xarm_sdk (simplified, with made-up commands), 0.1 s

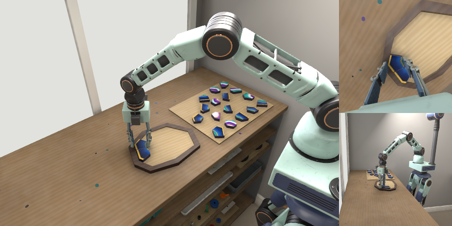R 595 196 42, 0 0 -100, -79 -61 0, 51. Base. Camera 41 708 754, 49 -63 -61, -79 -61 -1
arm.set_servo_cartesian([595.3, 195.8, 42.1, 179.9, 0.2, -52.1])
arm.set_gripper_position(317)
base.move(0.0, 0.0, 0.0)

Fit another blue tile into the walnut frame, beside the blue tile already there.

arm.set_servo_cartesian([595.3, 195.9, 41.2, 179.8, 0.2, -52.1])
arm.set_gripper_position(435)
